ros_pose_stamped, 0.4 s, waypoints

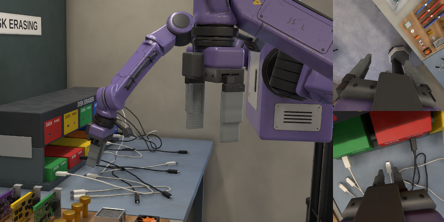R 594 -130 913, 27 -5 -96, -18 -98 0, 28. L 256 523 1161, 0 0 -100, 48 -88 0, 94. Base. Camera 281 1201 1292, 7 -99 -16, -100 -7 2
right_pose: {position: {x: 0.5936, y: -0.1303, z: 0.9132}, orientation: {x: 0.987, y: -0.090, z: 0.137, w: 0.010}}
right_gripper: {position: 0.0278}
left_pose: {position: {x: 0.2564, y: 0.5226, z: 1.1615}, orientation: {x: 0.968, y: 0.249, z: 0.000, w: 0.001}}
left_gripper: {position: 0.0940}
base: {forward: 0.0000, left: 0.0000, turn_left: 0.000}

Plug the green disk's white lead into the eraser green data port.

right_pose: {position: {x: 0.5928, y: -0.1304, z: 0.8781}, orientation: {x: 0.987, y: -0.086, z: 0.137, w: 0.010}}
left_pose: {position: {x: 0.2566, y: 0.5228, z: 1.1612}, orientation: {x: 0.968, y: 0.249, z: 0.000, w: 0.001}}
